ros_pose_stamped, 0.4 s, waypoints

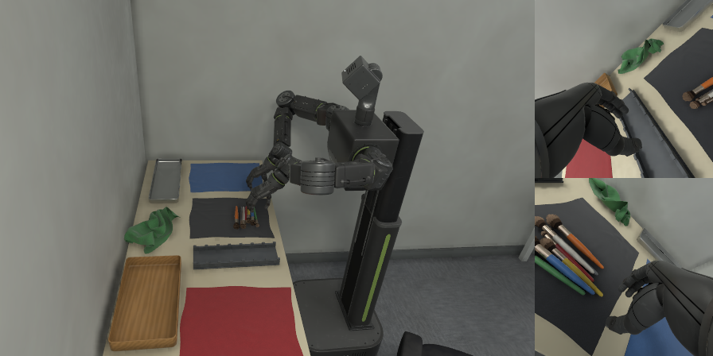R 393 -206 82, 0 0 -100, 100 -4 0, 40, tips 13 13 105, 18 65 106, 3 66 105, -11 66 102, -23 67 92. L 430 99 196, 0 0 -100, -100 0 0, 41, tips 13 -13 105, 18 -67 106, 3 -68 105, -10 -67 102, -23 -70 92. Base. Camera 636 1297 1069, -16 -84 -52, -99 14 7
right_pose: {position: {x: 0.3927, y: -0.2056, z: 0.0817}, orientation: {x: 0.720, y: 0.694, z: 0.000, w: 0.001}}
right_gripper: {position: 0.0399}
right_thumb: {thumb_x: 0.0127, thumb_y: 0.0131, thumb_z: 0.1046}
right_index: {index_x: 0.0181, index_y: 0.0652, index_z: 0.1058}
right_middle: {middle_x: 0.0031, middle_y: 0.0659, middle_z: 0.1052}
right_ring: {ring_x: -0.0109, ring_y: 0.0660, ring_z: 0.1024}
right_little: {little_x: -0.0232, little_y: 0.0675, little_z: 0.0921}
left_pose: {position: {x: 0.4299, y: 0.0988, z: 0.1964}, orientation: {x: -0.708, y: 0.706, z: 0.002, w: 0.001}}
left_gripper: {position: 0.0414}
left_thumb: {thumb_x: 0.0128, thumb_y: -0.0132, thumb_z: 0.1047}
left_index: {index_x: 0.0176, index_y: -0.0667, index_z: 0.1056}
left_middle: {middle_x: 0.0034, middle_y: -0.0679, middle_z: 0.1053}
left_ring: {ring_x: -0.0104, ring_y: -0.0672, ring_z: 0.1022}
left_little: {little_x: -0.0230, little_y: -0.0699, little_z: 0.0918}
base: {forward: 0.0000, left: 0.0000, turn_left: 0.000}

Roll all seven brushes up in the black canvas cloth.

right_pose: {position: {x: 0.3740, y: -0.1982, z: 0.0437}, orientation: {x: 0.708, y: 0.706, z: 0.000, w: 0.001}}
right_gripper: {position: 0.0400}
right_thumb: {thumb_x: 0.0130, thumb_y: 0.0133, thumb_z: 0.1046}
right_middle: {middle_x: 0.0031, middle_y: 0.0663, middle_z: 0.1052}
right_ring: {ring_x: -0.0109, ring_y: 0.0662, ring_z: 0.1025}
right_little: {little_x: -0.0231, little_y: 0.0676, little_z: 0.0921}
left_pose: {position: {x: 0.3844, y: 0.0159, z: 0.0560}, orientation: {x: -0.707, y: 0.707, z: 0.000, w: -0.001}}
left_gripper: {position: 0.0401}
left_thumb: {thumb_x: 0.0129, thumb_y: -0.0129, thumb_z: 0.1040}
left_index: {index_x: 0.0176, index_y: -0.0653, index_z: 0.1056}
left_middle: {middle_x: 0.0034, middle_y: -0.0656, middle_z: 0.1052}
left_ring: {ring_x: -0.0104, ring_y: -0.0671, ring_z: 0.1022}
left_little: {little_x: -0.0230, little_y: -0.0680, little_z: 0.0919}
base: {forward: -0.0001, left: 0.0001, turn_left: 0.000}
